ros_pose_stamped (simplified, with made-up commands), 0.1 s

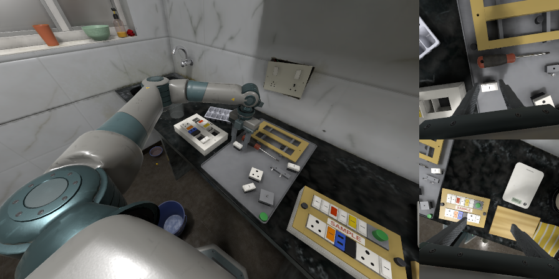R 440 -383 1090, 0 0 -100, 0 -100 0, 128. L 604 185 879, 0 0 -100, -22 -98 0, 57. Base. Camera 123 44 1388, 59 39 -71, 55 -84 0
right_pose: {position: {x: 0.4401, y: -0.3831, z: 1.0896}, orientation: {x: 1.000, y: 0.000, z: -0.001, w: 0.000}}
right_gripper: {position: 0.1280}
left_pose: {position: {x: 0.6040, y: 0.1854, z: 0.8786}, orientation: {x: -0.994, y: 0.108, z: 0.000, w: 0.000}}
left_gripper: {position: 0.0574}
base: {forward: 0.0000, left: 0.0000, turn_left: 0.000}

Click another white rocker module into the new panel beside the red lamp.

left_pose: {position: {x: 0.6044, y: 0.1855, z: 0.8779}, orientation: {x: -0.994, y: 0.113, z: 0.001, w: 0.001}}
left_gripper: {position: 0.0174}
base: {forward: -0.0001, left: 0.0000, turn_left: 0.000}
